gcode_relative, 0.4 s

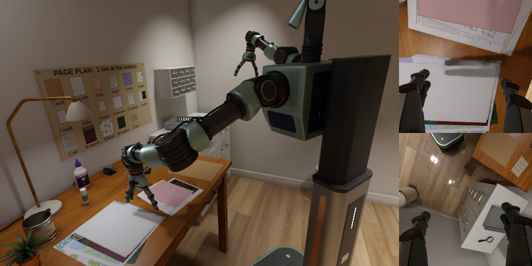R 691 -272 518, 10 13 -99, 46 88 16, 126, tips 0 -75 146, 12 74 147, -12 74 147. L 369 606 71, 0 0 -100, -84 -54 0, 126, tips 0 75 146, 12 -74 147, -12 -74 147. Base. Camera -435 744 640, 83 -46 -33, -50 -86 -6

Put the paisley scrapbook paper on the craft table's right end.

T2 G91 G1 X-30.7 Y64.9 Z-28.6
